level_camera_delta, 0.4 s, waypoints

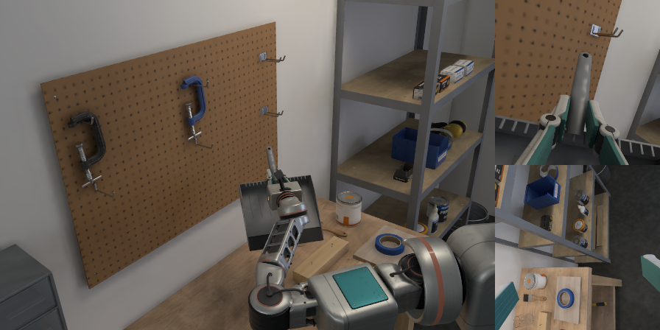R 926 525 1335, -5 73 68, 82 42 -40, 144. L 59 745 1430, -16 0 99, 99 -2 16, 21. Camera 1176, -2 44 90, 100 4 0

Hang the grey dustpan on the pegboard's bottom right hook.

R500500500500500500501 L615407606495441500479
